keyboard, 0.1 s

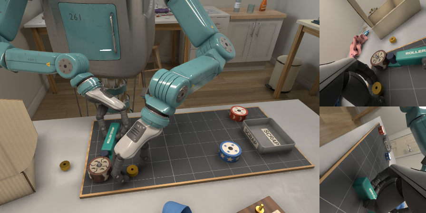R -135 420 456, -2 90 -44, 100 -1 -6, 21, tips 14 28 124, 21 64 125, 3 65 124. L -63 422 334, 0 100 0, 73 0 68, 40, tips 15 -19 124, 24 -75 126, 6 -74 125. Base. Camera 451, 0 58 82, 100 -1 0

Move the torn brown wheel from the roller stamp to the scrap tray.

R> x15 L> a1 r15 s1 z8 thumb 0 6 0 index 0 -5 0 middle 0 -5 0
